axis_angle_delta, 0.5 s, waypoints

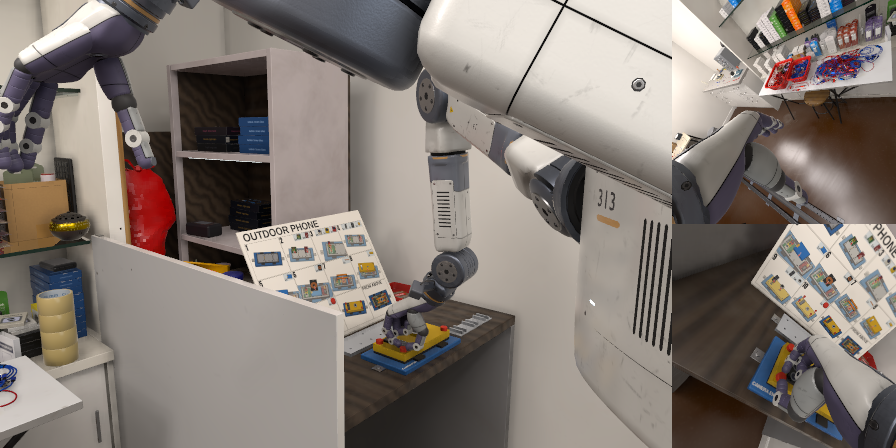R 231 -605 852, 0 0 -100, 72 -69 0, 4, tips 17 33 107, 19 58 109, 6 45 63, -10 43 56, -22 42 51. L 618 -93 1285, 0 0 -100, -100 0 0, 96, tips 15 12 123, 21 -106 124, 4 -106 125, -13 -107 122, -28 -104 102. Base. Camera 383 410 1311, -1 -98 -18, -100 1 -1

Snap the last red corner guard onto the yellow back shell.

right position: -0.1 0.0 0.3; gripper: 0.7; thumb: 0.0 -0.3 0.0; index: 0.0 0.2 0.0; middle: 0.0 0.0 0.0; ring: 0.0 -0.1 0.0; little: 0.0 0.0 0.0
left position: 0.0 0.0 0.0
